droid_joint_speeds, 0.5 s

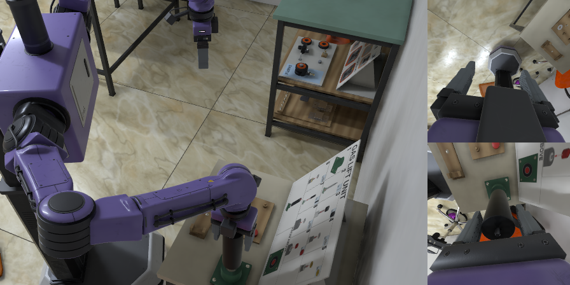R joints 124 64 44 101 76 88 -61, 497 -368 191, 0 0 -100, 90 -43 0, 68. L joints 162 18 26 110 -6 -75 55, 449 163 351, 0 0 -100, 0 -100 0, 94. Torso joints 750. Base. Camera 429 -909 1106, 3 68 -73, 100 -6 -1

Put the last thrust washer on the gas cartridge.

[0.24, -0.08, 0.05, -0.02, 0.05, 0.31, -0.11, 0.38, 0.00, 0.00, 0.00, 0.00, 0.00, 0.00, 0.00, 0.00, 0.000, 0.000, 0.000, 0.000]
